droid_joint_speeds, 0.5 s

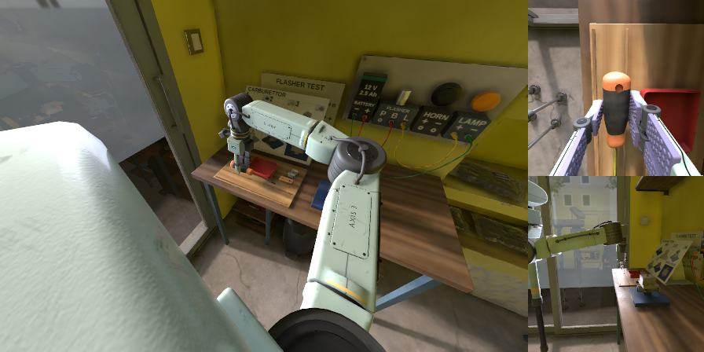R joints -13 101 -88 84 -79 88 -9, 547 496 889, -2 9 -100, 96 28 1, 33. Torso joints 619. Base. Camera 216 57 1352, 53 50 -69, 69 -73 0

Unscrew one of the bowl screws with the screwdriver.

[0.51, -0.30, 0.38, 0.19, 0.05, -0.53, -0.34, 0.79, 0.000, 0.000, 0.000, 0.000]
